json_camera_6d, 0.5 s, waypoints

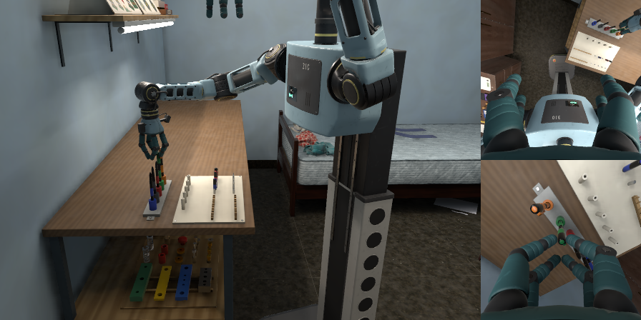R -307 -21 1391, 2 94 35, 82 18 -54, 11, tips 19 -12 130, 19 15 131, -19 8 132, -19 -8 132. L -40 -356 942, 0 94 35, -32 -33 89, 112, tips 19 66 131, 19 -66 131, -19 -66 131, -19 66 131. Base. Camera 614, 0 -94 -35
{"right": {"position": [-0.307, -0.021, 1.391], "rotation": [0.565, -0.297, 0.770, 0.825, 0.180, -0.536], "gripper": 0.011, "thumb": [0.019, -0.012, 0.130], "index": [0.019, 0.015, 0.131], "middle": [-0.019, 0.008, 0.132], "ring": [-0.019, -0.008, 0.132]}, "left": {"position": [-0.040, -0.356, 0.942], "rotation": [-0.947, 0.114, -0.301, -0.321, -0.328, 0.888], "gripper": 0.112, "thumb": [0.019, 0.066, 0.131], "index": [0.019, -0.066, 0.131], "middle": [-0.019, -0.066, 0.131], "ring": [-0.019, 0.066, 0.131]}, "base": [0.000, 0.000, 0.000]}

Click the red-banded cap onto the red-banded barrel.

{"right": {"position": [-0.260, -0.059, 1.392], "rotation": [0.275, -0.341, 0.899, 0.961, 0.080, -0.264], "gripper": 0.018, "thumb": [0.019, -0.017, 0.131], "index": [0.019, 0.017, 0.132], "middle": [-0.019, 0.017, 0.131], "ring": [-0.019, -0.017, 0.131]}, "left": {"position": [-0.040, -0.356, 0.942], "rotation": [-0.947, 0.112, -0.301, -0.321, -0.329, 0.888], "gripper": 0.112, "thumb": [0.019, 0.066, 0.131], "index": [0.019, -0.066, 0.131], "middle": [-0.019, -0.066, 0.131], "ring": [-0.019, 0.066, 0.131]}, "base": [0.000, 0.000, 0.000]}
